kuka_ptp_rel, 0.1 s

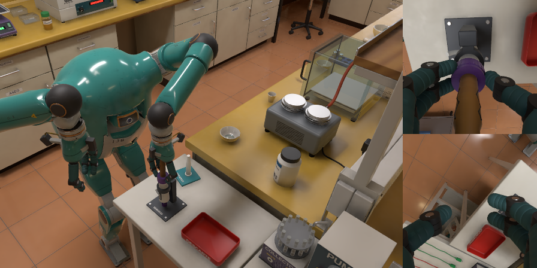R joints 146 89 -89 97 118 -108 -90, 462 -316 303, 0 1 -100, -66 75 0, 39, tips 0 -29 145, 12 27 147, -12 27 147. L joints 151 29 -107 82 -50 72 69, 473 -80 157, 0 0 -100, 100 -3 0, 28, tips 0 23 145, 12 -21 146, -12 -23 147. Torso joints 378. Base. Camera 1100 -540 968, -55 54 -64, 68 73 3

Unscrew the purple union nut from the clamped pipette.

R: GRIP(39.7)
L: PTP_REL {A1 1.31, A2 -0.56, A3 -2.07, A4 -0.04, A5 2.04, A6 -1.04, A7 11.07}
L: GRIP(13.3)
